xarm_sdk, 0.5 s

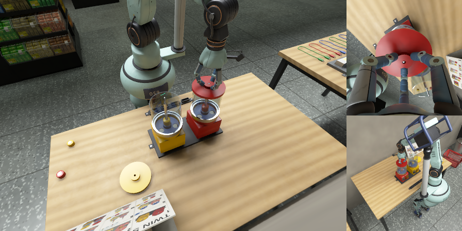R 358 143 294, 1 0 -100, 49 -87 1, 32, tips 0 -24 146, 21 12 146, -21 12 146. Base. Camera 793 -185 718, -61 24 -76, 39 92 -3
arm.set_servo_cartesian([357.7, 142.9, 293.7, 179.7, -0.2, 29.5])
arm.set_gripper_position(193)
arm.move_thumb(0.0, -23.6, 145.6)
arm.move_index(21.2, 11.7, 145.7)
arm.move_middle(-21.3, 12.2, 145.8)
base.move(0.0, 0.0, 0.0)

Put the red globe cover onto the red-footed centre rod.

arm.set_servo_cartesian([357.5, 142.5, 285.9, 179.6, -0.3, 29.5])
arm.set_gripper_position(180)
arm.move_thumb(0.0, -24.2, 145.6)
arm.move_index(21.8, 12.2, 145.7)
arm.move_middle(-21.9, 12.7, 145.8)
base.move(0.1, 0.0, 0.0)
